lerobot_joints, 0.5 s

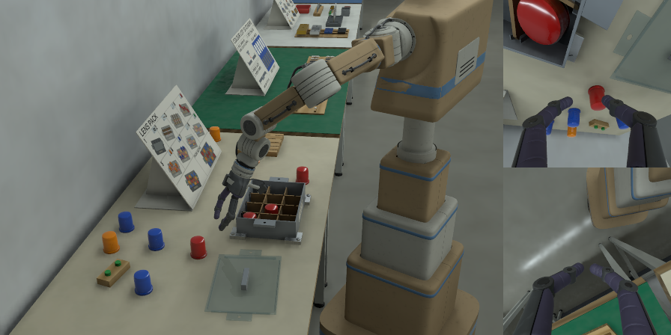R joints 90 54 -122 129 -63 -20 83, 250 -320 96, 0 1 -100, 21 98 1, 8, tips 0 -13 146, 0 12 146. L joints 80 88 -119 90 -35 -23 50, 289 681 83, 26 37 -89, -79 62 2, 44, tips 0 31 146, 0 -30 146. Torso joints 592. Base. Camera -597 1677 933, 54 -70 -46, -80 -59 -4
{"right_j1.pos": 90.0, "right_j2.pos": 53.8, "right_j3.pos": -121.9, "right_j4.pos": 128.9, "right_j5.pos": -63.5, "right_j6.pos": -19.6, "right_j7.pos": 82.6, "right_grip.pos": 7, "right_thumb_x.pos": 0.0, "right_thumb_y.pos": -13.0, "right_thumb_z.pos": 146.3, "right_index_x.pos": 0.0, "right_index_y.pos": 11.8, "right_index_z.pos": 146.4, "left_j1.pos": 80.0, "left_j2.pos": 88.4, "left_j3.pos": -118.6, "left_j4.pos": 90.3, "left_j5.pos": -35.1, "left_j6.pos": -22.9, "left_j7.pos": 50.1, "left_grip.pos": 35, "left_thumb_x.pos": 0.0, "left_thumb_y.pos": 30.8, "left_thumb_z.pos": 145.8, "left_index_x.pos": 0.0, "left_index_y.pos": -30.0, "left_index_z.pos": 146.5, "t1.pos": 592.0, "forward.pos": 0.0, "left.pos": 0.0, "turn_left.pos": 0.0}

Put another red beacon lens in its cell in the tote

{"right_j1.pos": 90.0, "right_j2.pos": 53.9, "right_j3.pos": -121.9, "right_j4.pos": 129.0, "right_j5.pos": -63.5, "right_j6.pos": -19.7, "right_j7.pos": 82.6, "right_grip.pos": 7, "right_thumb_x.pos": 0.0, "right_thumb_y.pos": -13.0, "right_thumb_z.pos": 146.4, "right_index_x.pos": 0.0, "right_index_y.pos": 11.6, "right_index_z.pos": 146.5, "left_j1.pos": 74.9, "left_j2.pos": 81.3, "left_j3.pos": -119.6, "left_j4.pos": 61.5, "left_j5.pos": -26.7, "left_j6.pos": 5.2, "left_j7.pos": 32.3, "left_grip.pos": 35, "left_thumb_x.pos": 0.0, "left_thumb_y.pos": 30.5, "left_thumb_z.pos": 145.8, "left_index_x.pos": 0.0, "left_index_y.pos": -30.7, "left_index_z.pos": 147.0, "t1.pos": 592.0, "forward.pos": 0.0, "left.pos": 0.0, "turn_left.pos": 0.0}
